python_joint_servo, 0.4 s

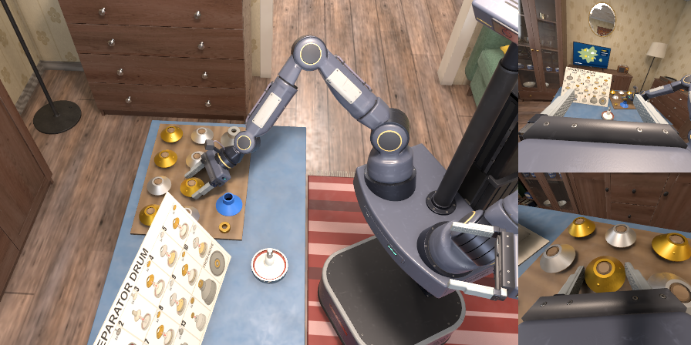R joints 37 41 23 98 19 -17 124, 641 -365 30, 82 -5 -57, -6 -100 0, 74. L joints 19 -34 -21 116 60 77 89, 300 287 412, 77 -64 -7, -63 -77 8, 110. Torso joints 439. Base. Camera 816 534 1213, -25 -57 -78, -91 41 0
right.servo_j([0.644, 0.713, 0.398, 1.715, 0.332, -0.295, 2.165])
right.gripper.move(0.074)
left.servo_j([0.335, -0.589, -0.358, 2.019, 1.051, 1.348, 1.560])
left.gripper.move(0.110)
torso.move(0.439)
base.move(0.000, 0.000, 0.000)

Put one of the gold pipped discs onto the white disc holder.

right.servo_j([0.547, 0.601, 0.314, 1.730, 0.447, -0.218, 2.139])
right.gripper.move(0.064)
